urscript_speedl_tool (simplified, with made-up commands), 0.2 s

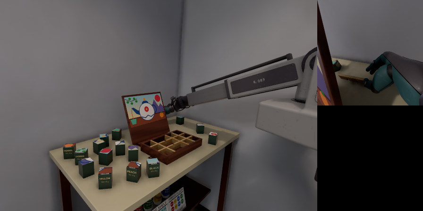R -25 339 1078, -46 59 -67, -82 1 57, 20, tips 15 30 122, 23 65 123, 6 65 123, -8 32 79, -18 32 71. Base. Camera 390, 1 22 98, 100 -4 0

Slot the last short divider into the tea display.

speedl(in_tool([-0.012, 0.013, 0.016, -0.05, 0.03, 0.02]), a=5)
rq_move(198)
set_thumb([0.000, 0.000, 0.000])
set_index([0.000, 0.000, 0.000])
set_middle([0.000, 0.000, 0.000])
set_ring([0.000, 0.000, 0.000])
set_little([0.000, 0.000, 0.000])
set_base([0.000, 0.000, 0.00])
